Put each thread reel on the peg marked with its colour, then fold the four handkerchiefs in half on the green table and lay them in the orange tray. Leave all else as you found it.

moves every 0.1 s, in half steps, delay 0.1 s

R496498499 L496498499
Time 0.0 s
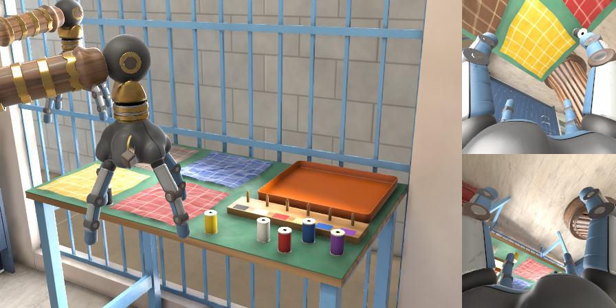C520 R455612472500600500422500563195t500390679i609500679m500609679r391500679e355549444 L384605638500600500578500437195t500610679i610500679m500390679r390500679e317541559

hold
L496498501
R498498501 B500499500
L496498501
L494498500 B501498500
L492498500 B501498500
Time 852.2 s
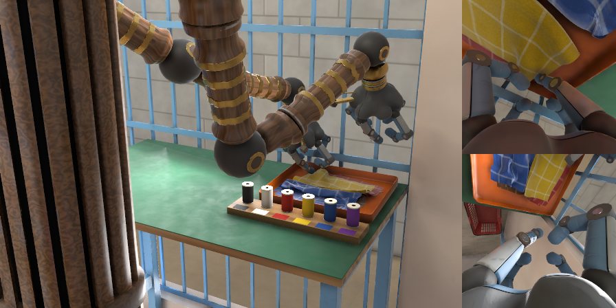C520 R597616588523590538575459552015t500500679i534500632m500534632r466500632e502596509 L562659647527595519427532439016t500502679i534500632m500466632r466500632e468559568

L490468494
L485462490502500501500
L479460485504500501500
L476456480504500501500e495524452
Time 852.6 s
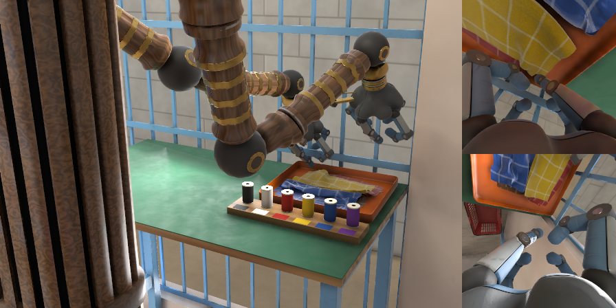C520 R597616588523590538575459552015t500500679i534500632m500534632r466500632e502596509 L560652645526594520427533440014t500500679i534500632m500466632r466500632e467565558

L468454475505500503500
L466452474507502502500
L464454473509502502500
L464454473507500502500
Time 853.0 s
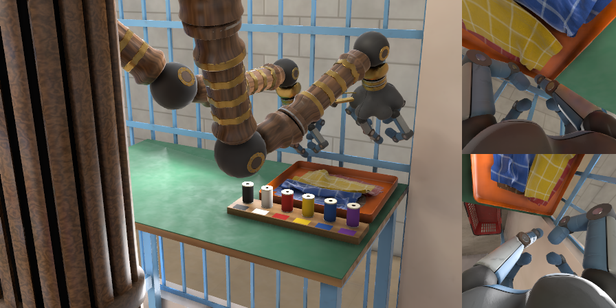C520 R597616588523590538575459552015t500500679i534500632m500534632r466500632e502596509 L553642640526594524426535442014t500500679i534500632m500466632r466500632e462573545

L464452473507500502500
L464452473507500504500
L464454473507500504500
L464454473507500502500e481516470
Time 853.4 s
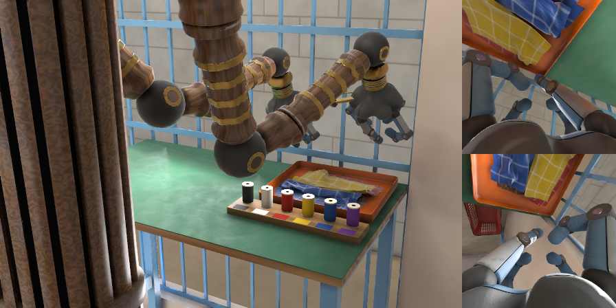C520 R597616588523590538575459552015t500500679i534500632m500534632r466500632e502596509 L546631634525592530426538445014t500500679i534500632m500466632r466500632e456579537

L464454473507500502500
L465452472507500504500
L469460477507500504500
L474466482505500503500
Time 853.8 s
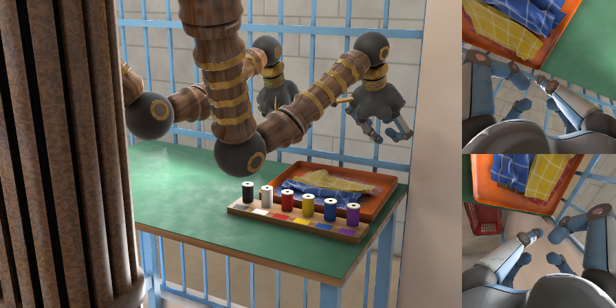C520 R597616588523590538575459552015t500500679i534500632m500534632r466500632e502596509 L539621628524591535425540447014t500500679i534500632m500466632r466500632e450584531

L480476487502500501500
L485482490502500501500
L490490494
hold
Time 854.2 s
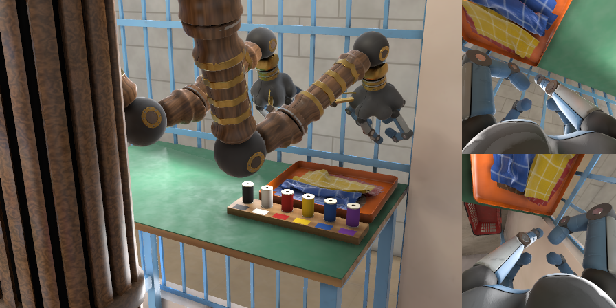C520 R597616588523590538575459552015t500500679i534500632m500534632r466500632e502596509 L535616626523590537424540448014t500500679i534500632m500466632r466500632e448585530

hold
hold
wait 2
L498500501
hold
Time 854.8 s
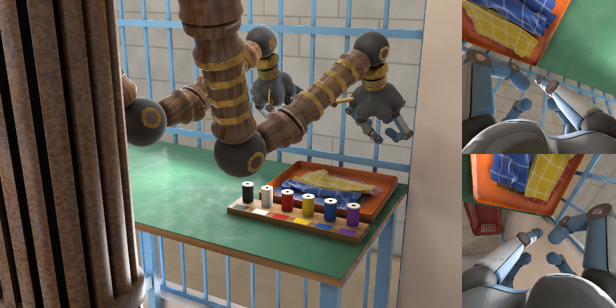C520 R597616588523590538575459552015t500500679i534500632m500534632r466500632e502596509 L535616626522590537424540448014t500500679i534500632m500466632r466500632e448585530

hold
hold
R497488497501500498500 L496488499503500497500
R496478495503500497500 L493478498505500496500
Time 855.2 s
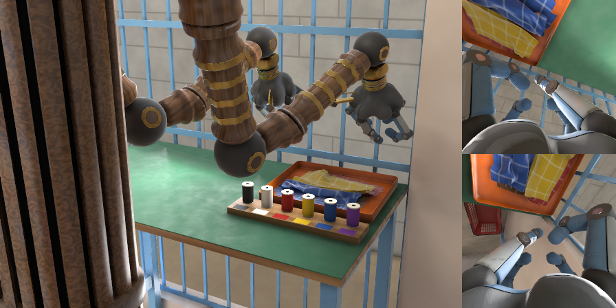C520 R598615588524589538575458551015t500500679i534500632m500534632r466500632e502596509 L535615626523590538425541449014t500500679i534500632m500466632r466500632e448585530

R494468491507500496500 L488468495507500496500
R493460489509500494500 L488460493509500494500
R495456489511500493500 L488458493509500494500
R495456491511500495500 L488458495509500495500e495504489
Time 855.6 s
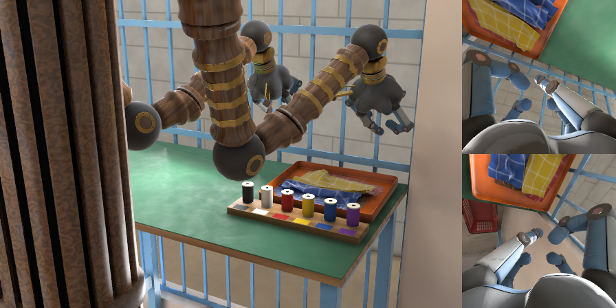C520 R597606586528585544573451548015t500500679i534500632m500534632r466500632e501597506 L533606625527586544427548452014t500500679i534500632m500466632r466500632e445587528

R495458491509500495500 L488458495511500495500
R495460491509500494500 L490460492509500494500
R496466493507500496500 L489468497507498496500
R495476495505500496500 L491476496505500496500
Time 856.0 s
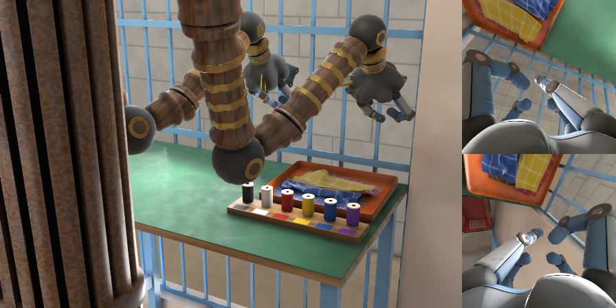C520 R597599585530582549571446545015t500500679i534500632m500534632r466500632e501598504 L531599624530582549428553454014t500500679i534500632m500466632r466500632e443589526

R497486497 L495486497
L496496499502500499500
hold
hold
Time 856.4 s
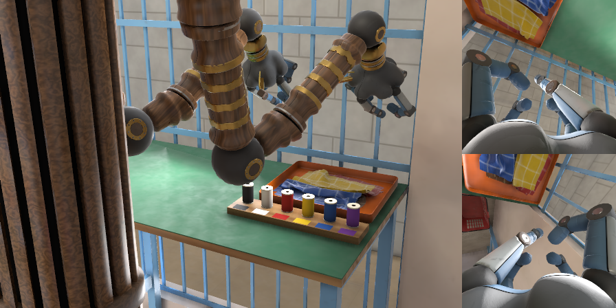C520 R597597585531581550571445545015t500500679i534500632m500534632r466500632e501598504 L531598624530581550429554456014t500500679i534500632m500466632r466500632e442589526

Lt500501500m500500501
Lt500517506i505500513m500496513r495500513
Lt500552512i524500537m500476537r476500537
Lt500579508i555500545m500445545r444500545
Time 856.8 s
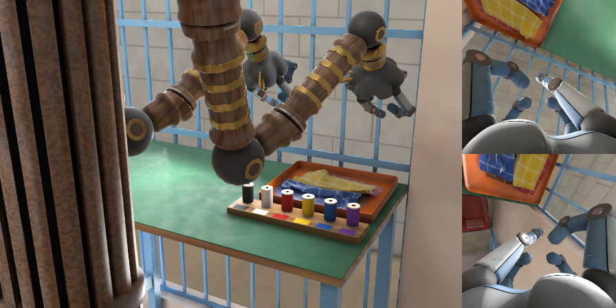C520 R597597585531581550571445545015t500500679i534500632m500534632r466500632e501598504 L531598624530581550429554456042t500521686i541500650m500460649r460500650e442589526

L498498501t500585494i568500530m500432530r432500530
Lt500555490r451500509
Lt500530490i524501498m500476498r476500498
hold
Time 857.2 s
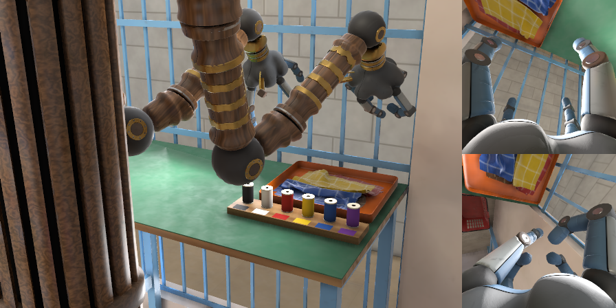C520 R597597585531581550571445545015t500500679i534500632m500534632r466500632e501598504 L531597624530581550429554456192t500605681i607500680m500393680r393500680e442589526

Lm500497499
Li501500500r499500500
hold
Rt500499501r500500501
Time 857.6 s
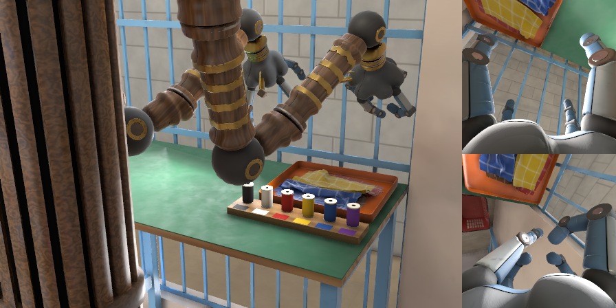C520 R597597585531581550571445545015t500500679i534500632m500534632r466500632e501598504 L531597624530581550429554456195t500610679i610500679m500390679r390500679e442589526

Rt500484507i504500513m500504513r496500514
Rt500448513i524500537m500524537r476500537
Rt500421507i555500545m500555545r445500544
Rt500415493i568500529m500568529r432500529
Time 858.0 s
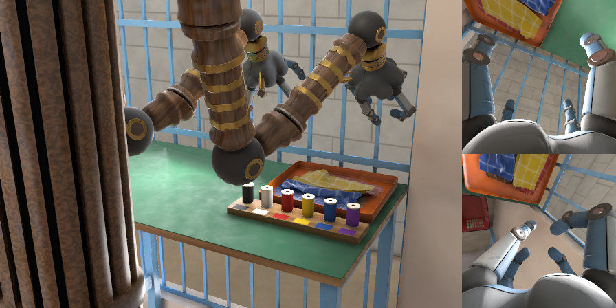C520 R597597585531581550571445545119t500434691i572500677m500572677r427500677e501598504 L531597624530581550429554456195t500610679i610500679m500390679r390500679e442589526

Rt500446489
Rt500471490i524500499m499525499r476500499
Ri508500499
Rt500495498m500502500
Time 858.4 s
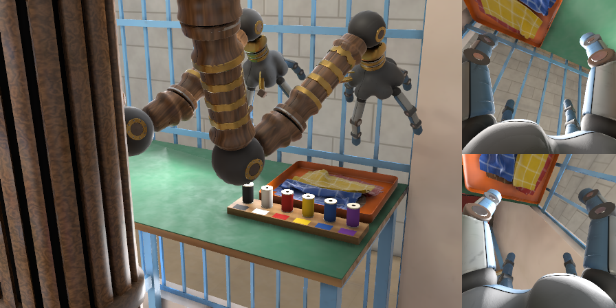C520 R597597585531581550571445545195t500392679i609500679m500610679r391500679e501598504 L531597624530581550429554456195t500610679i610500679m500390679r390500679e442589526

Rt500497499
Rt500499500
hold
hold
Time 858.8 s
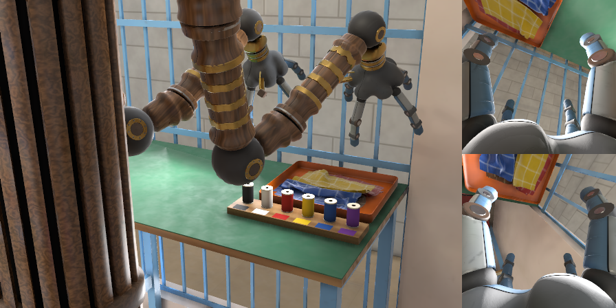C520 R597597585531581550571445545195t500390679i610500679m500610679r391500679e501598504 L531597624530581550429554456195t500610679i610500679m500390679r390500679e442589526

hold
hold
hold
hold
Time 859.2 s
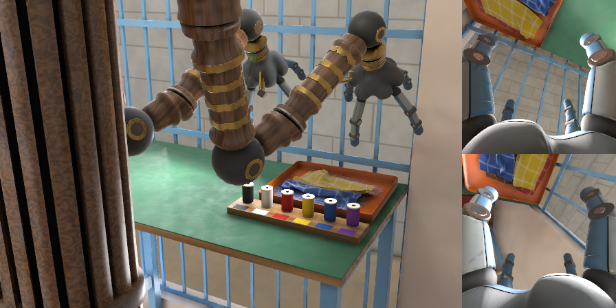C520 R597597585531581550571445545195t500390679i610500679m500610679r391500679e501598504 L531597624530581550429554456195t500610679i610500679m500390679r390500679e442589526

hold
hold
hold
hold
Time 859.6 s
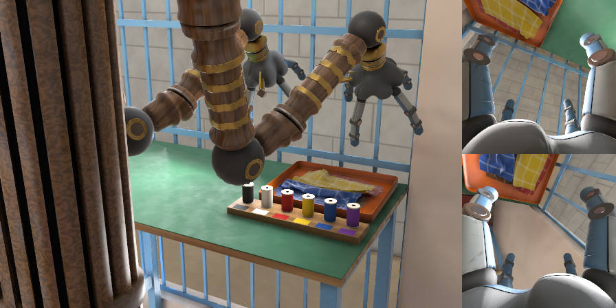C520 R597597585531581550571445545195t500390679i610500679m500610679r391500679e501598504 L531597624530581550429554456195t500610679i610500679m500390679r390500679e442589526

done
